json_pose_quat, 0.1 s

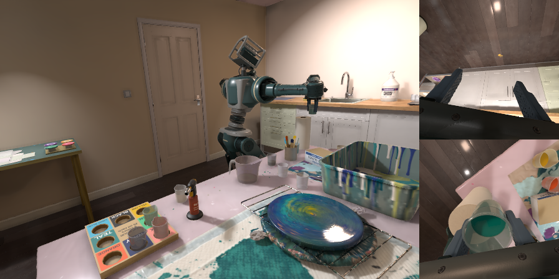R 373 -328 287, 0 0 -100, -17 -98 0, 55. L 409 245 389, 49 -13 -86, 26 97 0, 87. Base. Camera -925 -1397 539, 40 88 -26, 90 -43 -7
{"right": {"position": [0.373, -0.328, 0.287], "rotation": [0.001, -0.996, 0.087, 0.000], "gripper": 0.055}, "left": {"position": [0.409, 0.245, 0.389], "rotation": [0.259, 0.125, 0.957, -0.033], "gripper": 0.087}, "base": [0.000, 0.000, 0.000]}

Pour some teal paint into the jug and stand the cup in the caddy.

{"right": {"position": [0.372, -0.328, 0.288], "gripper": 0.049}, "left": {"position": [0.408, 0.246, 0.389], "rotation": [0.260, 0.125, 0.957, -0.033]}, "base": [-0.061, 0.000, -0.059]}
